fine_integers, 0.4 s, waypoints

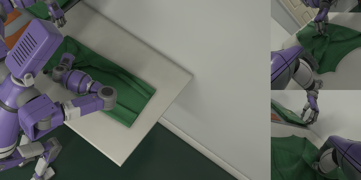R 422 112 848, 30 23 -92, 74 55 38, 0, tips 14 45 122, 16 58 126, 4 54 124, -13 50 122. L 516 348 898, 0 0 -100, -8 100 0, 32, tips 15 -23 124, 21 -70 125, 4 -71 125, -12 -71 122. Base. Camera -159 -859 2507, 40 31 -86, 75 -66 11
42195,11182,84789,13060,26176,5252,0,1388,4500,12185,1642,5824,12602,371,5430,12400,-1266,4984,12191,51564,34810,89767,1310,-31372,10,3199,1463,-2336,12420,2099,-7006,12527,392,-7064,12509,-1235,-7065,12186,0,0,0

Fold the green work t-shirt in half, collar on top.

40760,10918,83796,12645,26130,5752,0,1840,6683,11052,2003,3637,11686,445,4876,12149,-1265,5018,12189,51563,34814,89754,1309,-31372,8,3228,1487,-2390,12425,2097,-7011,12525,395,-7071,12506,-1232,-7070,12183,6,-22,1
